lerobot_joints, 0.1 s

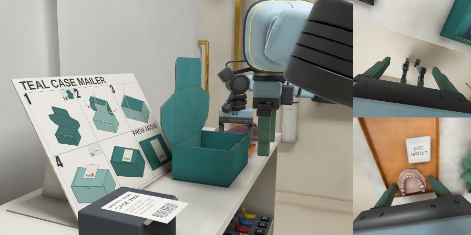R joints 124 49 -86 75 89 -94 -66, 609 -377 19, 0 -1 -100, 100 3 0, 84. L joints 143 31 -88 106 110 -96 77, 460 108 140, 0 0 -100, 0 -100 0, 110. Torso joints 318. Base. Camera 399 792 295, 34 -93 -16, -94 -34 0
{"right_j1.pos": 123.6, "right_j2.pos": 48.8, "right_j3.pos": -86.5, "right_j4.pos": 74.9, "right_j5.pos": 88.8, "right_j6.pos": -94.2, "right_j7.pos": -65.5, "right_grip.pos": 77, "left_j1.pos": 142.7, "left_j2.pos": 31.0, "left_j3.pos": -88.4, "left_j4.pos": 106.2, "left_j5.pos": 109.7, "left_j6.pos": -96.4, "left_j7.pos": 76.5, "left_grip.pos": 100, "t1.pos": 318.2, "forward.pos": 0.0, "left.pos": 0.0, "turn_left.pos": 0.0}

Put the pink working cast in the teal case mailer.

{"right_j1.pos": 123.6, "right_j2.pos": 48.8, "right_j3.pos": -86.5, "right_j4.pos": 74.9, "right_j5.pos": 88.8, "right_j6.pos": -94.2, "right_j7.pos": -65.5, "right_grip.pos": 40, "left_j1.pos": 142.7, "left_j2.pos": 31.0, "left_j3.pos": -88.4, "left_j4.pos": 106.1, "left_j5.pos": 109.7, "left_j6.pos": -96.4, "left_j7.pos": 76.5, "left_grip.pos": 100, "t1.pos": 318.2, "forward.pos": 0.0, "left.pos": 0.0, "turn_left.pos": 0.0}
